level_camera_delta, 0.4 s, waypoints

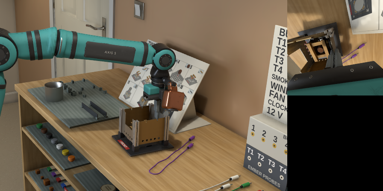R 83 689 1572, 0 100 0, 89 -1 45, 1. Base. Camera 795, 2 36 93, 100 -4 0

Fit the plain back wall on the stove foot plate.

R500500500500500500515 B500500500
